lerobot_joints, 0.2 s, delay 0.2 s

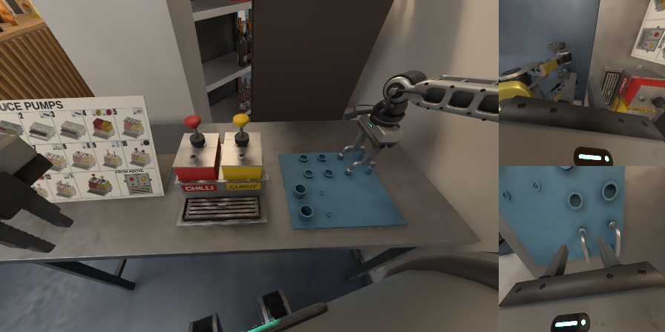R joints 92 80 -107 92 -90 76 -63, 397 -472 868, 0 1 -100, 97 -25 -1, 55. L joints 115 62 -94 138 -69 93 -36, 280 200 1031, 0 0 -100, 92 -39 0, 22. Torso joints 397. Base. Head -17 49. Camera 115 -23 1267, 63 -19 -75, -29 -96 0
{"right_j1.pos": 92.4, "right_j2.pos": 80.0, "right_j3.pos": -106.7, "right_j4.pos": 92.1, "right_j5.pos": -89.7, "right_j6.pos": 75.8, "right_j7.pos": -63.3, "right_grip.pos": 50, "left_j1.pos": 115.2, "left_j2.pos": 61.7, "left_j3.pos": -94.5, "left_j4.pos": 137.9, "left_j5.pos": -68.7, "left_j6.pos": 93.0, "left_j7.pos": -36.3, "left_grip.pos": 20, "t1.pos": 397.1, "forward.pos": 0.0, "left.pos": 0.0, "turn_left.pos": 0.0, "pan.pos": -17.1, "tilt.pos": 48.7}

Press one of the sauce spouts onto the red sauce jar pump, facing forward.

{"right_j1.pos": 91.9, "right_j2.pos": 79.9, "right_j3.pos": -106.8, "right_j4.pos": 92.0, "right_j5.pos": -89.8, "right_j6.pos": 75.2, "right_j7.pos": -63.5, "right_grip.pos": 50, "left_j1.pos": 115.3, "left_j2.pos": 61.6, "left_j3.pos": -94.4, "left_j4.pos": 137.8, "left_j5.pos": -68.6, "left_j6.pos": 93.0, "left_j7.pos": -36.3, "left_grip.pos": 20, "t1.pos": 396.7, "forward.pos": 0.0, "left.pos": 0.0, "turn_left.pos": 0.0, "pan.pos": -17.2, "tilt.pos": 48.7}
